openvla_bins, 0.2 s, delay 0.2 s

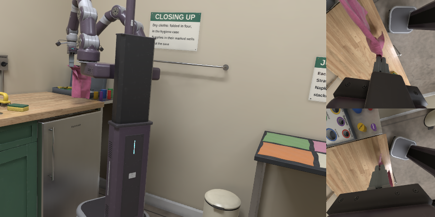R -529 -311 1943, -9 98 17, 89 16 -44, 2. L -616 -291 1772, -8 98 18, 44 19 -88, 2. Base. Camera 1270, 9 -98 -18

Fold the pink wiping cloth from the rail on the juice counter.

128 128 128 128 128 128 0 128 129 128 129 121 126 0 128 128 128
